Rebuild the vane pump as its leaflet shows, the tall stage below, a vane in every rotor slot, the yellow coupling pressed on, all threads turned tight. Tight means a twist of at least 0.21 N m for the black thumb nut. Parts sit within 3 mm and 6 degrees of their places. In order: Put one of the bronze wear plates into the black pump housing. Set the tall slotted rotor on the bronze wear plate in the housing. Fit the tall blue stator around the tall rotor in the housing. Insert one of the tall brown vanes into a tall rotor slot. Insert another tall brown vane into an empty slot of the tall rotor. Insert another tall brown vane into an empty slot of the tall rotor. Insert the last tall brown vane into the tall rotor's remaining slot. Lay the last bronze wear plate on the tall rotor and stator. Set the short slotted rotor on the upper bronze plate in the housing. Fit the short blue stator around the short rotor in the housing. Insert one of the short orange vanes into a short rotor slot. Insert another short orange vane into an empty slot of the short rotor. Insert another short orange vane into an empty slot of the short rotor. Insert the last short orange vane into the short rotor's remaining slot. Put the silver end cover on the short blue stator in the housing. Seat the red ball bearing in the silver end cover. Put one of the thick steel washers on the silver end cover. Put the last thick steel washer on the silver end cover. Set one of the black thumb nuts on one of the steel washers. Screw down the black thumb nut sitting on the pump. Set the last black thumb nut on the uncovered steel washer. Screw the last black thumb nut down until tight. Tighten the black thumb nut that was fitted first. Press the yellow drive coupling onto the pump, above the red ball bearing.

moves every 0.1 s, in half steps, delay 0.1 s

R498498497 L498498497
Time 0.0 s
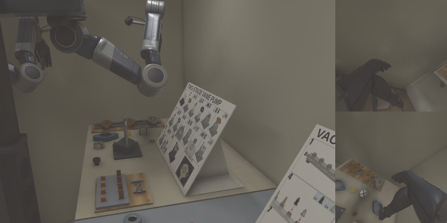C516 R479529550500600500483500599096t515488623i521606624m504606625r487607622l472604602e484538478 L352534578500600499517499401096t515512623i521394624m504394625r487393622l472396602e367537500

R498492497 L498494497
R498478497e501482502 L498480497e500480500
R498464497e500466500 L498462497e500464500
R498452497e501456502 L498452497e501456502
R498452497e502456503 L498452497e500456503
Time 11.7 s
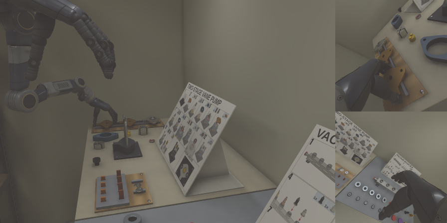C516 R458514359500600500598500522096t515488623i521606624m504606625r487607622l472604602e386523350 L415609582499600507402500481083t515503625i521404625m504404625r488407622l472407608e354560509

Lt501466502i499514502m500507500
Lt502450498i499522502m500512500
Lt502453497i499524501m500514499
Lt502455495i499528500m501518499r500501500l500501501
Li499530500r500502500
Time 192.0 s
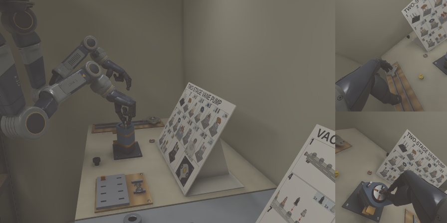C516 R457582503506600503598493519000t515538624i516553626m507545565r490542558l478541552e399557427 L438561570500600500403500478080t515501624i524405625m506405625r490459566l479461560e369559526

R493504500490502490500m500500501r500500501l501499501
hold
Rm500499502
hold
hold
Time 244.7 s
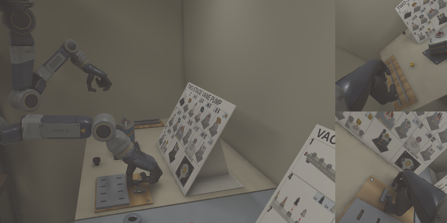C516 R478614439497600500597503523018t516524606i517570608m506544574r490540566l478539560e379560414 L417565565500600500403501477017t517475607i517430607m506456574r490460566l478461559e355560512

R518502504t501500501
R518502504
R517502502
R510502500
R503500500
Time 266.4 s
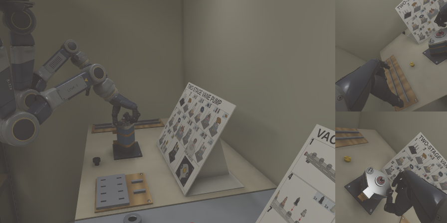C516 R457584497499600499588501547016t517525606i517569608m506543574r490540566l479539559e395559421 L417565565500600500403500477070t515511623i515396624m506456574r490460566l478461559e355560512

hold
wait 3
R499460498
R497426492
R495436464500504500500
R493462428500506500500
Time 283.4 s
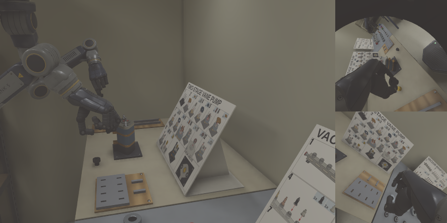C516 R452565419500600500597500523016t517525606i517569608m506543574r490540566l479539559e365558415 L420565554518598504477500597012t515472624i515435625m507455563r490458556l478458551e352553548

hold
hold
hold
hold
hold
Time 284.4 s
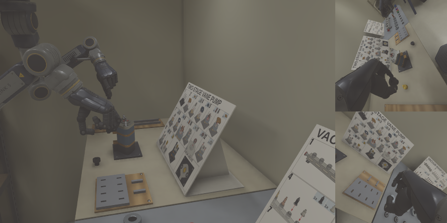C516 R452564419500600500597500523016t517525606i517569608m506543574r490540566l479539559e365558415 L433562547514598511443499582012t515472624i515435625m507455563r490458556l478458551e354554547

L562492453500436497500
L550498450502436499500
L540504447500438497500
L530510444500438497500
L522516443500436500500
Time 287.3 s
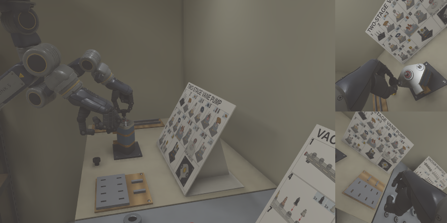C516 R452565419500600500597500523016t517525606i517569608m506543574r490540566l479539559e365558415 L452574519496598518403500477012t515472624i515435625m507455563r490458556l478458551e364559530

L498506501
L498504501
hold
hold
Lt501493498i501507498
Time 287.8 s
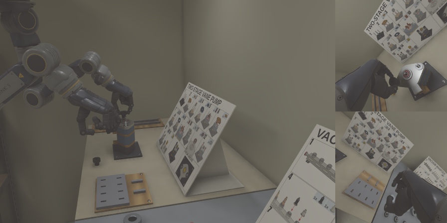C516 R452565419500600500597500523016t517525606i517569608m506543574r490540566l479539559e365558415 L452576519496598518403500477012t516473624i515436625m507455563r490458556l478458551e362559529

Lt500499500i500500501
Lt500501500i500498500
Lt500502500i500497500
Lt500503500i500497499
L497500500
hold
Lt500499500i500498500m500501504r500500503l501502502
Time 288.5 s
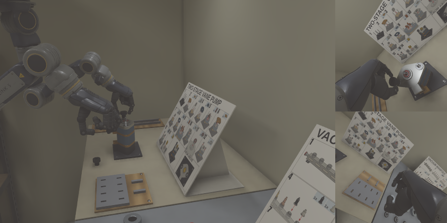C516 R452565419500600500597500523016t517525606i517569608m506543574r490540566l479539559e365558415 L452576519496598518403500477018t516477624i515432625m507455563r490458556l478458551e362559529

Lt500505500i500492500m500501506r500501504l500501503
L497500500497500500500m500500506r500502507l501502506
L496500501494500499500m500500506l500500504
L494500502490500497500m500500505r500500504l500500502
L491498502486500495500m500501504r500500502l500500502
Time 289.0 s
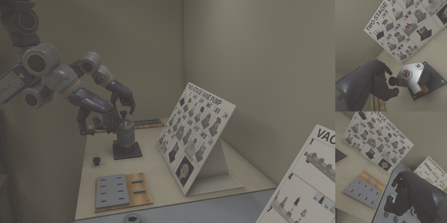C516 R452565419500600500597500523016t517525606i517569608m506543574r490540566l479539559e365558415 L452576519496599515403500477026t516482624i515424625m507456571r490460563l478460557e361560528

L491498502486500495500r500500502
L491500502486500495500
L492500503485500497500r500500501l501500501
L494498502489500498500r500500501
L496500501l501501501
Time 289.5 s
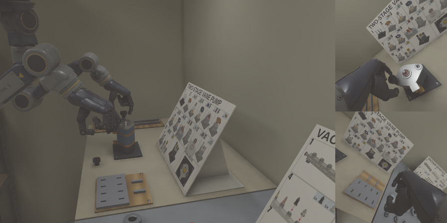C516 R452565419500600500597500523016t517525606i517569608m506543574r490540566l479539559e365558415 L450576519500600501403500477027t516482624i515424625m507457574r490460565l478460559e355560518

hold
hold
hold
L487500490
L479502479
L477502477500498497500e471492439
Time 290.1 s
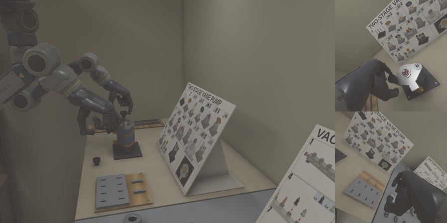C516 R452565419500600500597500523016t517525606i517569608m506543574r490540566l479539559e365558415 L449577519499600500403500477027t516482624i515423625m507457574r490460566l479461560e354560515

L477500483t499501500i500505500e473490442
L473500488i500509500e476488453
L472500496i500512500e477486457
L470500507i500515499e481486462
R494498502 L472500519i499515499e485488471
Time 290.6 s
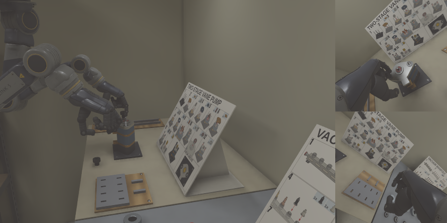C516 R453565419500600500597500523016t517525606i517569608m506543574r490540566l479539559e365558415 L444577513501600500403501478031t515483624i516416626m507457574r490460566l479461560e347557501

L480500530i498511499e493494485
L490500530e502498496
L501502527i498499500e509504508
L510502523i498496500e515508519
L518502517i498493500e520510530
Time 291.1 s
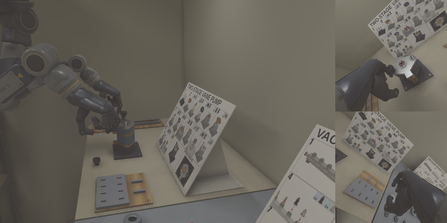C516 R452564419500600500597500523016t517525606i517569608m506543574r490540566l479539559e365558415 L440577519501600500403501477023t515483624i516433625m507457574r490460566l479461560e345556497

L522502509i498491501e524512537
L524502499i498488501e522512541
L525502493i499486501e520510543
L522502483498502501500i499488501e518508537
L515502476i500493500e513506527
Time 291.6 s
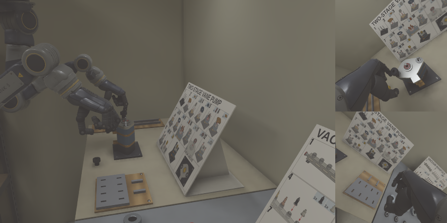C516 R452564419500600500597500523016t517525606i517569608m506543574r490540566l479539559e365558415 L445577522501600500403501476027t515483624i514425625m507457574r490460566l479461560e350559506

L503500475i501498500
L495498476i501500500
L487496480i501503500
L482498486i501505500
L478500491i502509500
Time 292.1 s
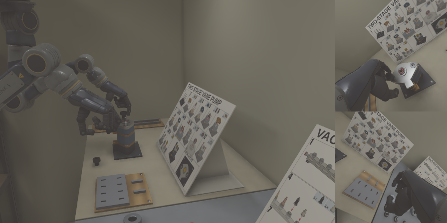C516 R452565419500600500597500523016t517525606i517569608m506543574r490540566l479539559e365558415 L447577516500600500403500477032t515483624i514414625m507457574r490460566l479461560e350559508

L472500496i501512500
L469500506i500515500
L473500518i499516500
L481500527i499513499
L490500533i498507499
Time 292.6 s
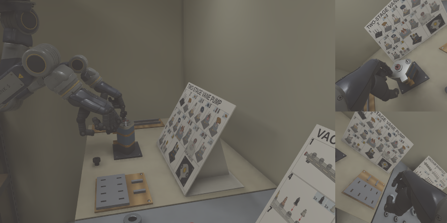C516 R452565418500600500597500523016t517525606i517569608m506543574r490540566l479539559e365558415 L441577514500600500402500478027t515483624i518425626m507457574r490460566l479461560e345556498

L500502530i498501499
L508502527i497497500
L516502521i498494501
L523502513i498491501
L525502503i498488502
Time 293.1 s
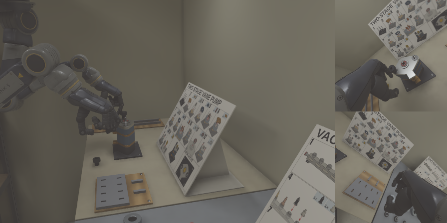C516 R452564419500600500597500523016t517525606i517569608m506543574r490540566l479539559e365558415 L441577521500600500403500477021t515483624i515436624m507457574r490460566l479461560e347557501

L526504495i498484502
L523504485i499485501
L516502475i500490500
L505498474i501496500
L496496478i501500500
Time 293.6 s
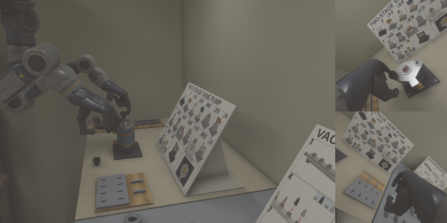C516 R452565419500600500597500523016t517525606i517569608m506543574r490540566l479539559e365558415 L448578519500600500403500477031t515483624i514417625m507457574r490460566l479461560e351559510

L487498483i501502500
L482500486i501504500e482492463
L477500490i501508500
L474500495i501512500
L472500506i500514500
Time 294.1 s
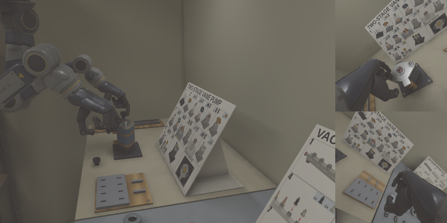C516 R452565419500600500597500523016t517525606i517569608m506543574r490540566l479539559e365558415 L445577514500600500403500477033t515483624i515412625m507457574r490460566l479461560e348558504

L473500518i499516500
L479500529i499513499
L488500534i498508499
L501502532i498502500
L509502526i498498500
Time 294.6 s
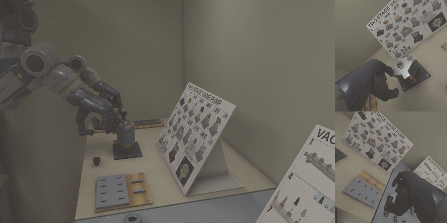C516 R452564419500600500597500523016t517525606i517569608m506543574r490540566l479539559e365558415 L440577517500600500403500477024t515483624i517432625m507457574r490460566l479461560e344556498

L516502518i498494501
L521502511i498491501
L525502503i498487502
L526502495i498484502
L523502485i499484501
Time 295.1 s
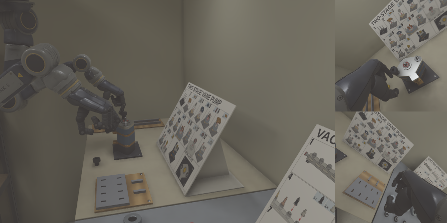C516 R452564419500600500597500523016t517525606i517569608m506543574r490540566l479539559e365558415 L443577522500600500403500476022t515483624i515434624m507457574r490460566l479461560e349558505

L516502475i500490500
L505500474
L495498476i501500500
L487498483i501502500
L482498486i501504500
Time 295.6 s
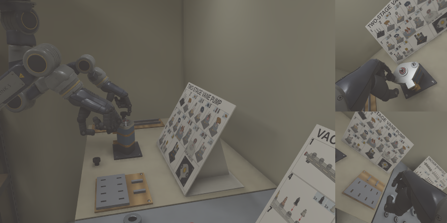C516 R452565419500600500597500523016t517525606i517569608m506543574r490540566l479539559e365558415 L447578517500600500403500477031t515483624i514416626m507457574r490460566l479461560e351559510

L478500491i501508500
L475500497i501512499e475486451
L471500505i500514499e478486454
L472500516i499516499
L479500529i499514499
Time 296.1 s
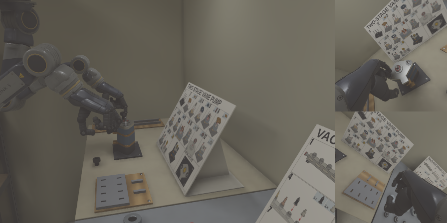C516 R452565419500600500597500523016t517525606i517569608m506543574r490540566l479539559e365558415 L443578513500600499402500478031t515483624i517417625m507457574r490460566l479461560e345556500

L488500534
L500500533i498502500
L509502526i497497501
L516502518i497495501
L521502511i498491501
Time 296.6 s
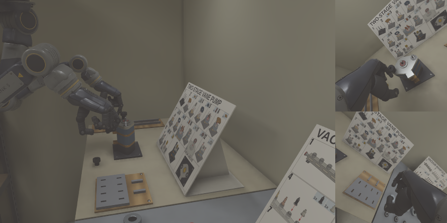C516 R452564419500600500597500523016t517525606i517569608m506543574r490540566l479539559e365558415 L441577520500600500403500477022t515483624i516435624m507457574r490460566l479461560e345556500

L524502502i498488501
L525502493i498486501
L522502483i499487501
L515500476i500492501
L507500482
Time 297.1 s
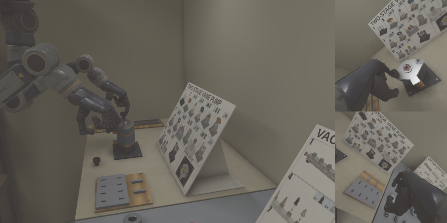C516 R452564419500600500597500523016t517525606i517569608m506543574r490540566l479539559e365558415 L446578521500600500403500476029t515483624i513421625m507457574r490460566l479461560e351559509

Li501500500
Li501504500
Li501505500
Li501507500
Li501507499
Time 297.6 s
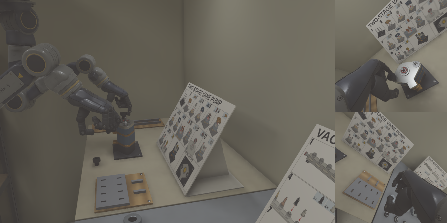C516 R452564419500600500597500523016t517525606i517569608m506543574r490540566l479539559e365558415 L448578519500600500403500477030t514483624i514418626m507457574r490460566l479461560e351559511

Li501507499
L494498495i501508499
L492498486
L489498478i500509499
L481498479i501510499
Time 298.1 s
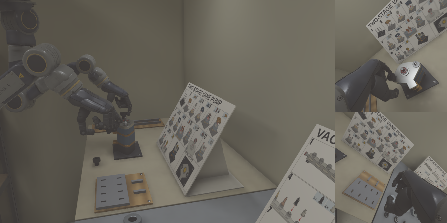C516 R452565419500600500597500523016t517525606i517569608m506543574r490540566l479539559e365558415 L448578518500600500403500476030t514483624i515419625m507457574r490460566l479461560e351559510

L477498483i501513499
L470498490i501516499
L468498501i500517499e476486453
L471500515i499514499e480486457
L480500523i499506499e486492475
